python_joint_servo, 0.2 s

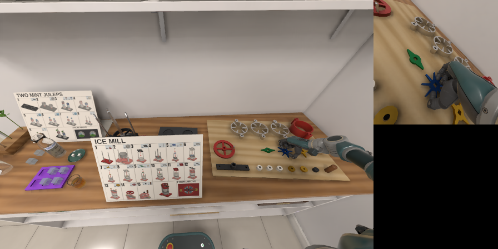R joints 57 74 -88 49 149 -44 -74, 490 -586 9, 1 8 -100, 95 30 4, 21, tips 16 18 107, 18 65 109, 6 43 74, -10 40 66, -21 39 59. Torso joints 708. Base. Head -3 46. Camera 133 -10 631, 69 -3 -72, -5 -100 0
arm.servo_j([0.995, 1.299, -1.545, 0.856, 2.609, -0.776, -1.288])
arm.gripper.move(0.021)
arm.move_thumb(0.016, 0.018, 0.107)
arm.move_index(0.018, 0.065, 0.109)
arm.move_middle(0.006, 0.043, 0.074)
arm.move_ring(-0.010, 0.040, 0.066)
arm.move_little(-0.021, 0.039, 0.059)
torso.move(0.708)
base.move(0.000, 0.000, 0.000)
head.move(-0.051, 0.801)

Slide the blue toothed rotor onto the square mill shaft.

arm.servo_j([0.993, 1.298, -1.544, 0.853, 2.611, -0.777, -1.290])
arm.gripper.move(0.006)
arm.move_thumb(0.017, 0.019, 0.107)
arm.move_index(0.018, 0.059, 0.108)
arm.move_middle(0.006, 0.043, 0.075)
arm.move_little(-0.021, 0.039, 0.060)
